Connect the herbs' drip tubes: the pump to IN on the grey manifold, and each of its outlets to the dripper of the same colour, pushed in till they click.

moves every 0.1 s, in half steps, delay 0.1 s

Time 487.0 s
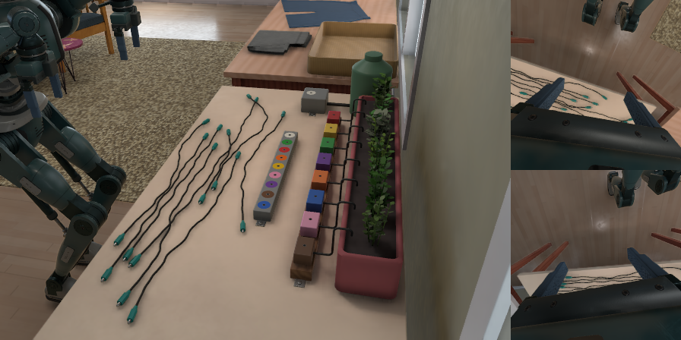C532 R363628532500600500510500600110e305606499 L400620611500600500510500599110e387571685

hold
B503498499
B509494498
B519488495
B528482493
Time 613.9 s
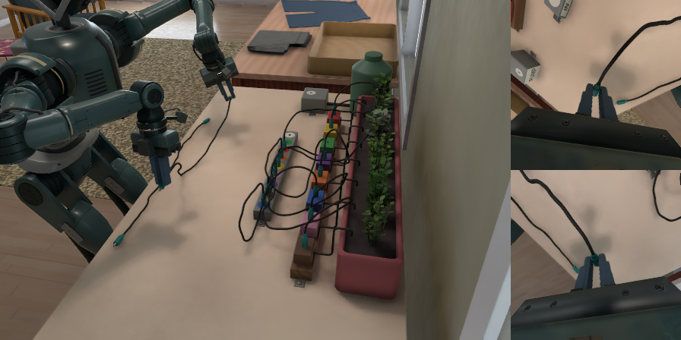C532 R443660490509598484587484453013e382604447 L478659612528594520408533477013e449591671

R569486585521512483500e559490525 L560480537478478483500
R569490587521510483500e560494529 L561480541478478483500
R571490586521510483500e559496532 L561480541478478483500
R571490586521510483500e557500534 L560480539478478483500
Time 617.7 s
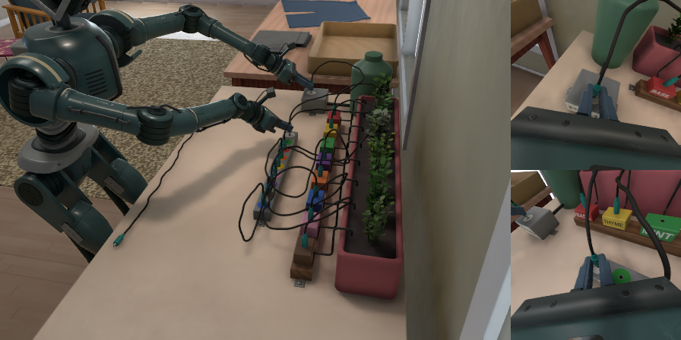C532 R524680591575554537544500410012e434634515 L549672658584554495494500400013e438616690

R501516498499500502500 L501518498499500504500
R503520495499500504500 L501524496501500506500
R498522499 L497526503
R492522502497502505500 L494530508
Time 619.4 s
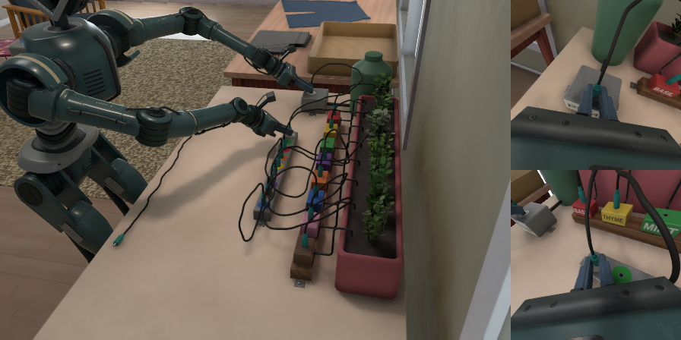C532 R524683591575554537544500410012e434636517 L549674657584555494494499400012e439618688

R500514500499500504500 L500524502501500504500
R500504500500500502500 L500510500500500502500
R500500500500500500500 L500502500500500500500
R500496500 L500498500
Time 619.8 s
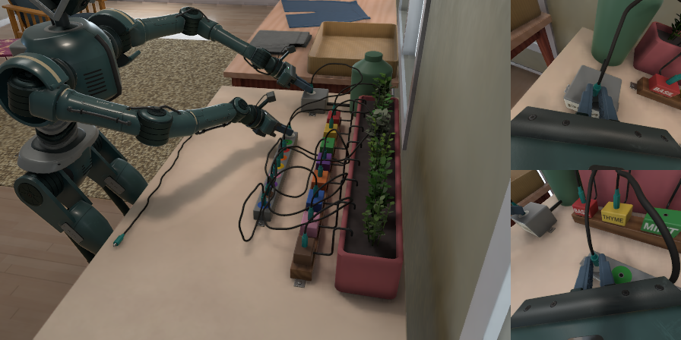C532 R524683591575554537544500410012e434636517 L549674657584554494494499400012e438618689

R500494500 L502496500
hold
hold
R500494500501500498510 L500496500501500498510
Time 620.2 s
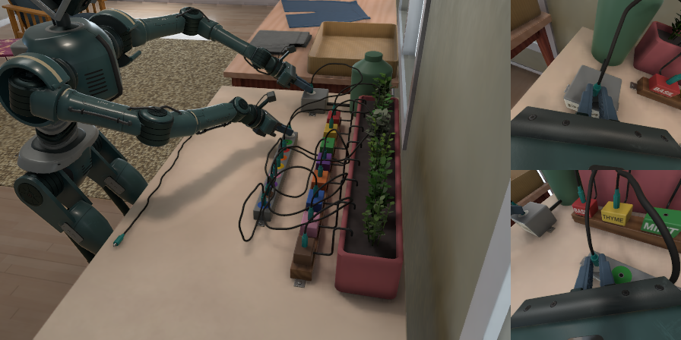C532 R524683591575555537544500410012e434635516 L549674657584555494494499400012e438618689

hold
hold
hold
hold
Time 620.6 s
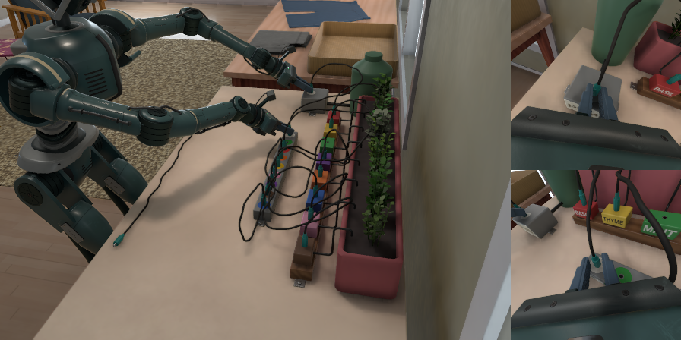C532 R524682591576554537544500410022e434635516 L549674657584554495494500400014e438618689

hold
R495498497 L494498501
R484488491 L484488502
R472474486499500502500 L470474503500502502500e478478521
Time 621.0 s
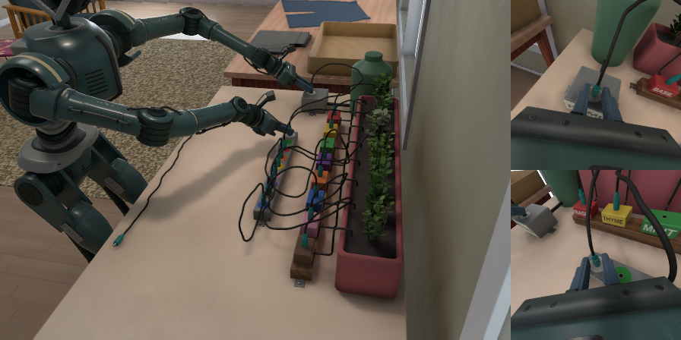C532 R523682591575554537544500410022e434635515 L548673657584554495494500400022e438618690

R458462479495498503500 L457462502503504503500
R447452473490496509500 L449456502507508504500
R440446471485492514500 L447456502514514507500
R436442470480490519500e502422454 L449454501521518510500
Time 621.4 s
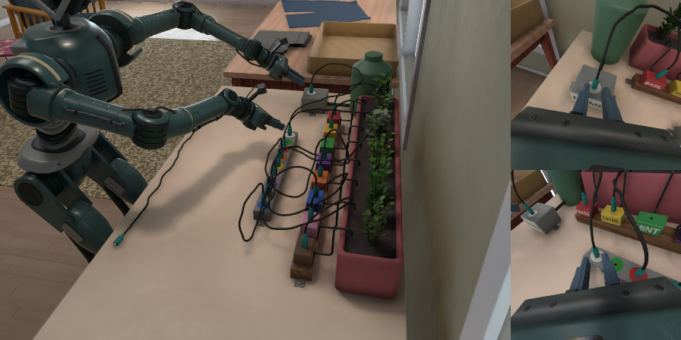C532 R515674587573557536545498411022e434630505 L540666658583556494491503400022e430613696

R433442466476488522500 L449454501523522511500
R431450458474486522506 L449456501524524513500
R429464449474486522500 L449456500524526513500
R430482438475488524500 L450464497525526513506
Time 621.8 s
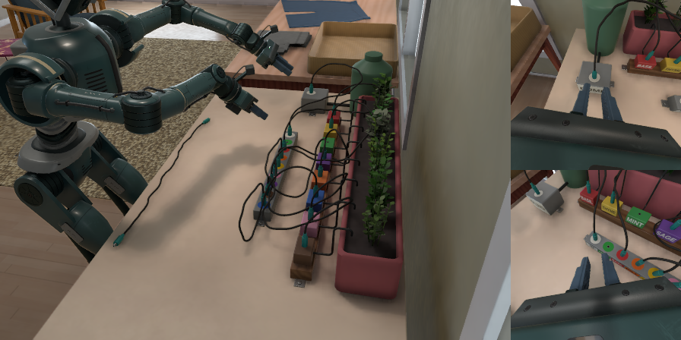C532 R501661579561572531554491416023e433615495 L528656659577563491475518405022e421610701

R432500427476488522500 L451476493525524513500
R430510420476488522500 L452490488525524513500
R429514414476490522500e466472442 L453504484524524513500
R429512416478490521500 L455512482524524513500
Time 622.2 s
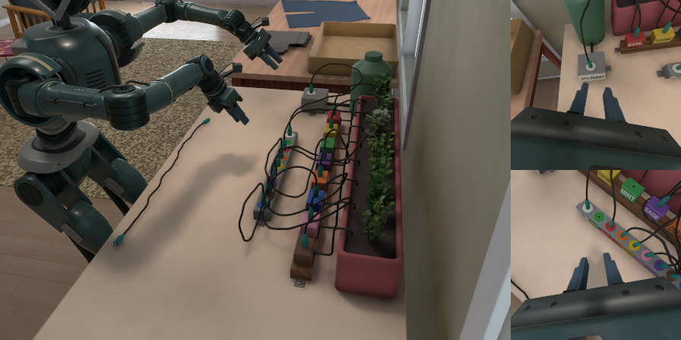C532 R486660564547586522563486424028e428607484 L517650657569572491456532416028e416610704

R429512414478488521500 L454514480525524513500
R429512414478488521500 L454514480525524513500
R429512414476488522500 L454514480524524513500
R429510416476490520500 L455514482524522513500
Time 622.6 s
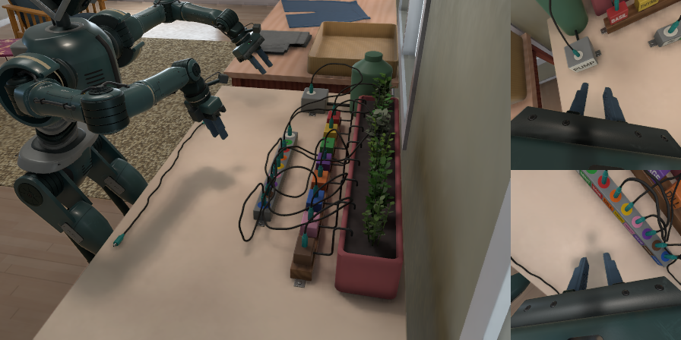C532 R470662546532594511571484432028e420603472 L507653653560579493438541433028e415610704

R429510416478490519500 L455514482525522513500
R429512414478488521500 L454516480525524513500
R429510414478488521500e455486465 L454514480524524513500
R429510414478490521500e454486468 L455514482524524513500
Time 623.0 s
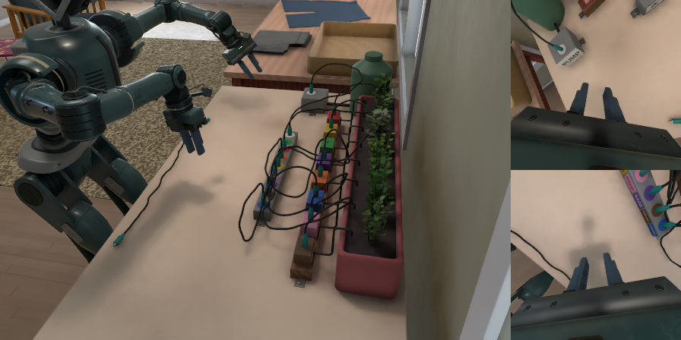C532 R455664527518598497579483441028e410602463 L497656649552585499424546453028e416610704

R431508415478490519500e451496466 L453514482524524513500
R431508415478488519500 L453514482525524513500
R431506415478488521500 L455512482525524513500e518484490
R429508414476490522500 L455512482525524513500
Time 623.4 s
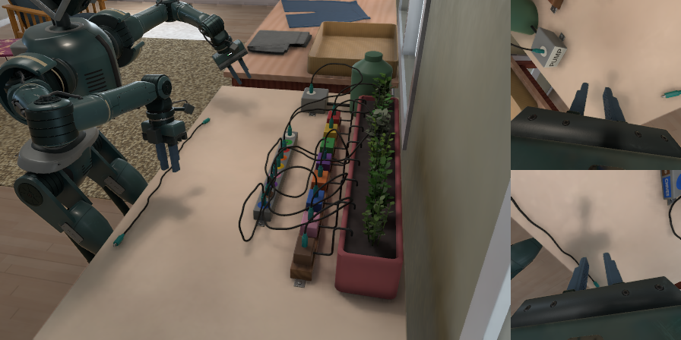C532 R440666509506598482586486451028e399601455 L487659645544589506414545477028e418609703

R431508415478490519500 L455512484524522513500
R434512419478488519500 L455514484524522515500
R439522424478490519500 L455512482524524513500
R445532431480490519500 L455512482525524513500
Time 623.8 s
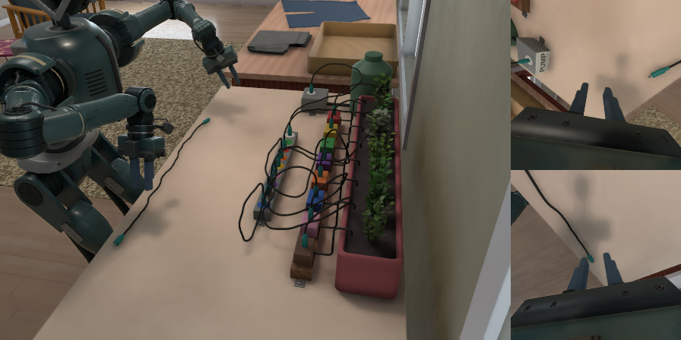C532 R425668491494594466591492460028e386603448 L477661641537591516407538500028e423606700

R451540437479490517500 L455512484525524513500
R460538450483492514500e480514494 L455512484524524513500
R471530464486494511500 L457512483524524513500
R482518477492496508500 L461518482525524513500
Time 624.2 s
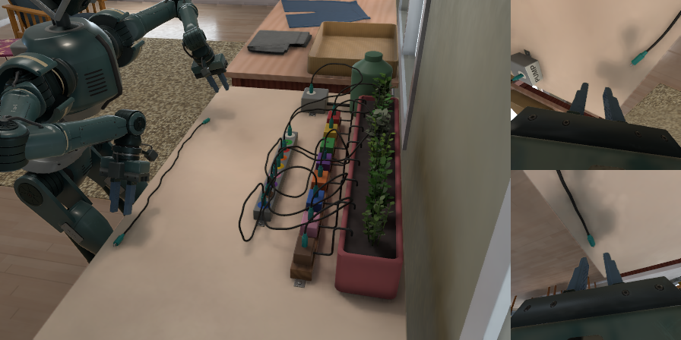C532 R414676477485586452595498468028e379607446 L467664637533590527407527524028e430603695

R493508489 L467526483525522513500
L472534484524522513500
L472540484524522513500
L475538487521520510500
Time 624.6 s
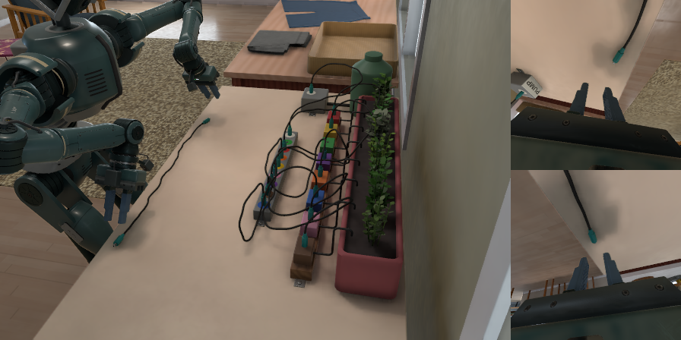C532 R411678474483584448595500469028e378608445 L459669634530587538411512544028e441602685

L479530490514516507500
L485520495510510506500e521500475
hold
hold
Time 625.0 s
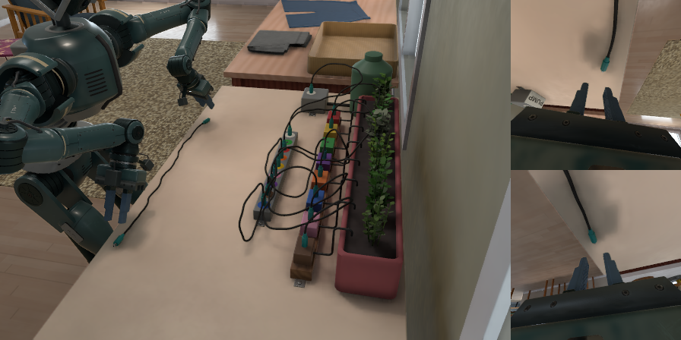C532 R412678474483584448595500469028e378608445 L455676632530584545417501555028e449603676

hold
R500516500 L498514500
R500532498500498498500 L494530499500498500500
R500542498500496498500 L490544500500496500500
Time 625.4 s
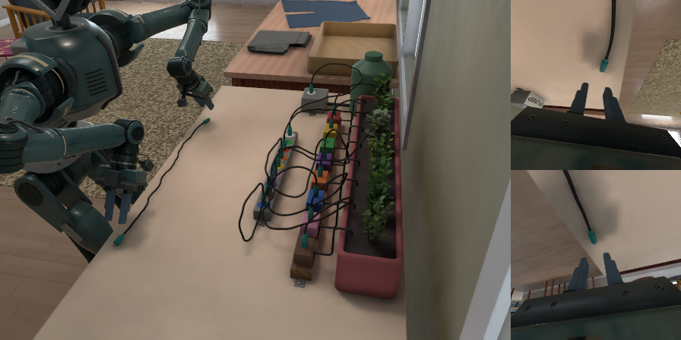C532 R412679474483584448595500469028e378608445 L454677632530584545417500555028e449604676

R498548499500496500500 L488548503
R500544498500496500500 L492546502500498500500
R500536498 L498538500
R500528500 L500528500
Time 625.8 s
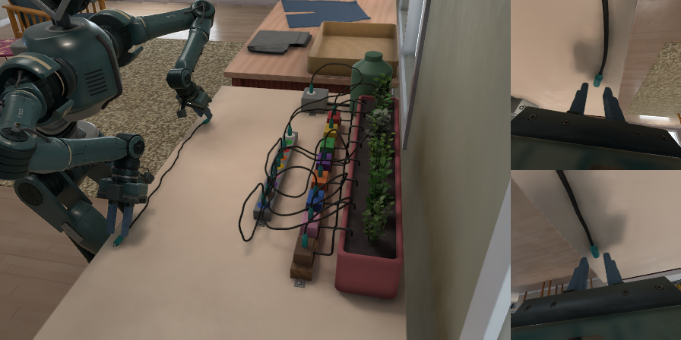C532 R411689474485584448596500472028e380612446 L452687632529584546415500553028e452610673

R500520500 L498520500
R500510500 L500510500
hold
L500504500
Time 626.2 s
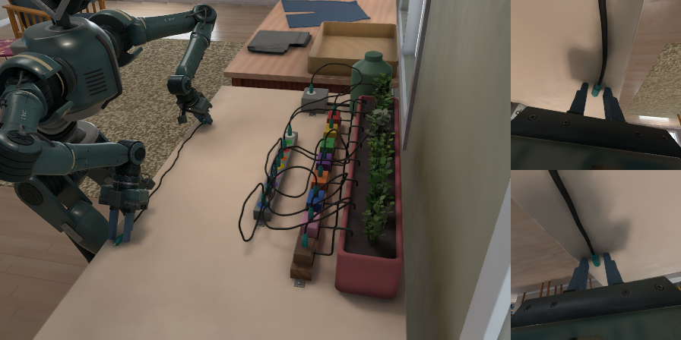C532 R411692474485584447596499472028e382613446 L452691632529584546415500553028e452612672

hold
hold
R500504500 L500502500
R500502500500500500472 L500500500500500502472
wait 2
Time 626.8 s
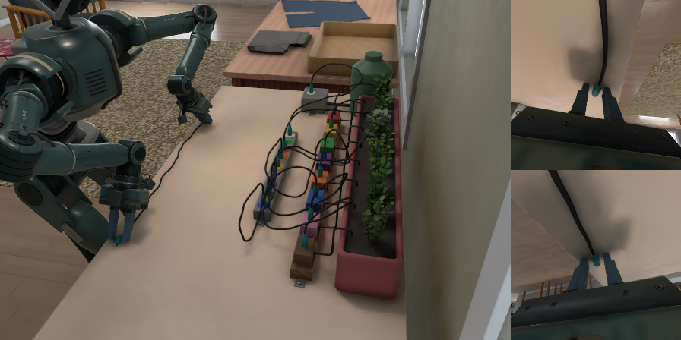C532 R411693474484583447596500472025e382613446 L452691632529584546415500553021e452612672

R505500497
hold
hold
R500498500 L500498500
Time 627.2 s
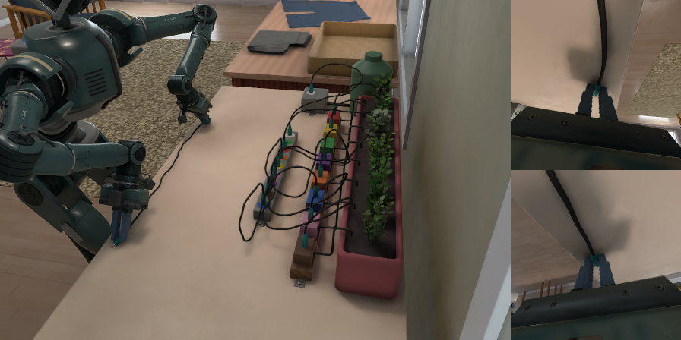C532 R411692474485584447596500472013e382613446 L452691632529584546415500553013e452612672

R501488504501500498500 L497486497498498499500
R505472511505502497500 L496472491494496499500
R512456524509504494500 L502458481489494498500
R523446538512506491500 L511448475484490500500
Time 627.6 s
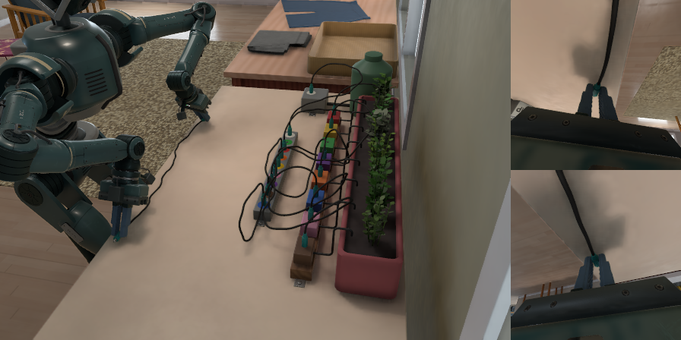C532 R412688475486585450596498471013e381612446 L452687630528585544414502551013e452611673

R540444548516508488500e520468508 L525446467479488499500
R553444560517510484500 L540446460475486498500
R560446564521512483500 L547448456473484498500
R563446568523512482500 L551448455471482498500
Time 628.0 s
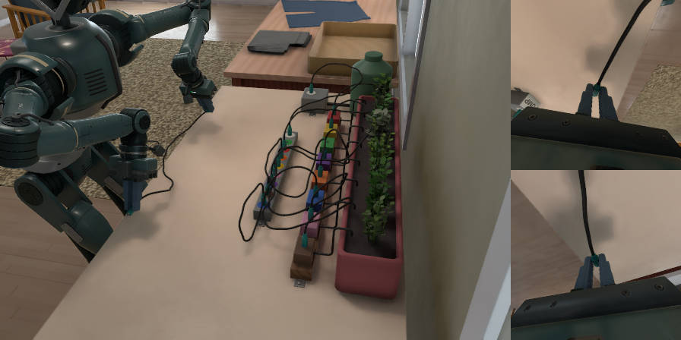C532 R421676487493592461593492465013e384606447 L458675623526591532410511542013e449605677

R563446568522510481500 L551448455471484498500e490480509
R565446567520510481500 L553448455470484497500e491478506
R567450567523512482500 L556452456470482497500
R569458568523512482500 L560456457471482499500
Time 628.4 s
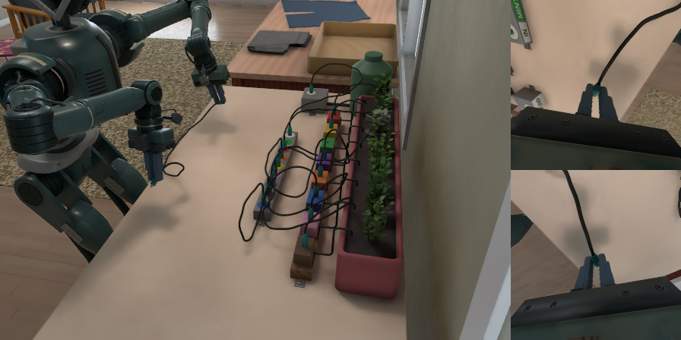C532 R436664501503597477588487455013e392601451 L469664613524596514406520526013e446600679

R572470570522510481500e538484522 L566466456469484497500
R576480571524512478500e541490527 L574472454469482497500
R580484570524512478500e541498527 L576476458469482497500
R580488570524512480500e541506527 L578478457469482497500
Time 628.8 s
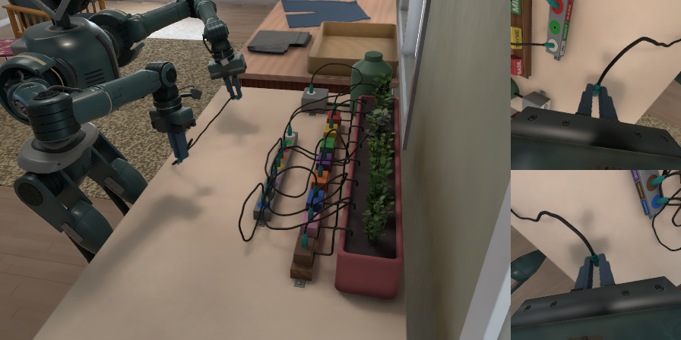C532 R452658517516599493581483444013e401598457 L484656603524597495403525508013e447599678

R580488570524512480500e539506528 L578478457469482497500
R580488570524512478500e540508532 L578478457469482497500
R582486569524512478500e538508532 L578476457469482497500
R581486567524512478500 L576476458469482497500
